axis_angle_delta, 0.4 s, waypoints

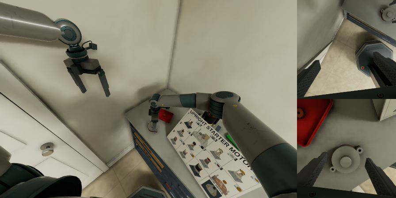R 587 71 922, 0 0 -100, -99 -14 0, 92. L 469 372 1289, 0 0 -100, 0 -100 0, 128. Base. Camera 138 21 1609, 72 16 -68, 21 -98 0

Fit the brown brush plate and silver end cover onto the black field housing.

right position: -0.1 1.1 -2.5
left position: 0.0 0.0 0.0; rotation: 0.62 -0.79 0.01 0.1
base: 0.0 0.0 0.1
